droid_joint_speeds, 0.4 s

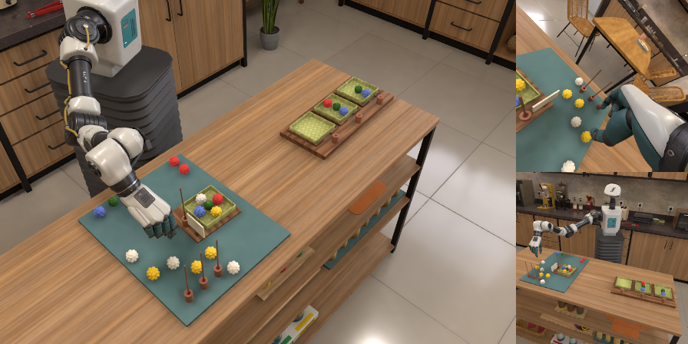R joints 57 52 64 44 -85 -12, 544 -632 164, 0 0 -100, 98 -17 0, 27, tips 15 17 124, 15 76 125, 6 44 74, -10 41 66, -22 39 59. Torso joints 256. Base. Camera 1032 -1231 1095, -26 66 -71, 93 36 0

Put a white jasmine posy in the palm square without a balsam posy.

[-0.07, -0.08, -0.06, -0.04, 0.13, -0.01, 0.71, 0.000, 0.000, 0.000, 0.000, 0.000, 0.000, 0.000, 0.000, 0.000, 0.000, 0.000, 0.000, 0.000, 0.000, 0.000, 0.000, 0.000, 0.000, 0.000]
